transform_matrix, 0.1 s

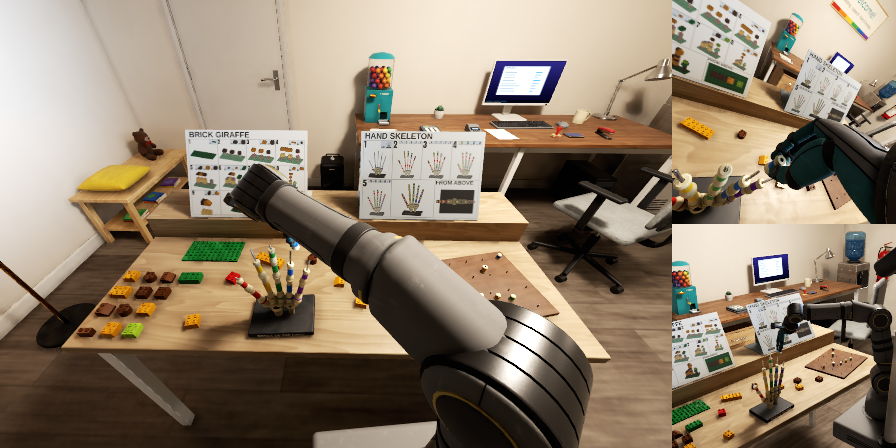R 445 207 1046, 10 17 -98, 79 -61 -3, 5, tips 12 29 104, 20 47 106, 5 46 105. Base. Camera 25 153 1415, 78 -6 -62, -7 -100 0
matrix: 0.604 0.791 0.102 0.445 0.772 -0.612 0.173 0.207 0.199 -0.025 -0.980 1.046; gripper: 0.005; thumb: 0.012 0.029 0.104; index: 0.020 0.047 0.106; middle: 0.005 0.046 0.105
base: 0.000 0.000 0.000

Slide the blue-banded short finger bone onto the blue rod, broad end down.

matrix: 0.598 0.795 0.103 0.444 0.775 -0.606 0.178 0.217 0.204 -0.027 -0.979 1.048; gripper: 0.000; thumb: 0.012 0.034 0.102; index: 0.019 0.044 0.105; middle: 0.006 0.043 0.104
